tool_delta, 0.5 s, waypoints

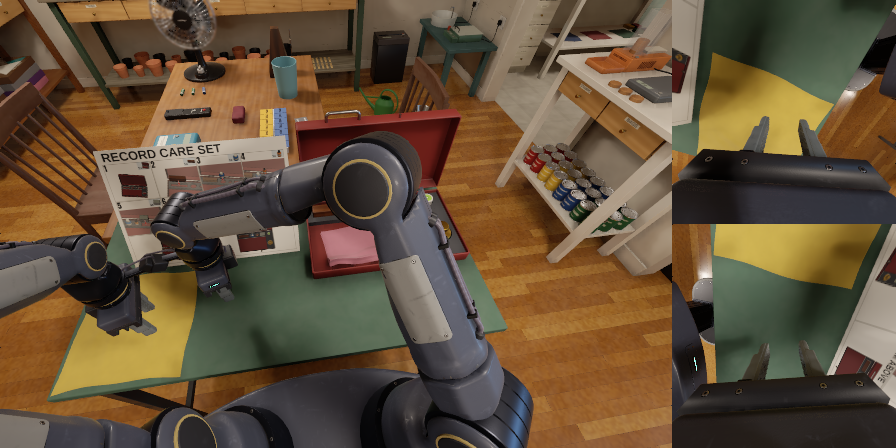R -236 578 287, 0 100 0, -42 0 91, 41. L -377 582 219, 0 100 0, 42 0 -91, 41. Base. Head -9 52. Camera 675, 0 78 62, 100 0 0

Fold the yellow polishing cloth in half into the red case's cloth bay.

R655526503500501486500 L343494502500500487500 B500500500 E499500
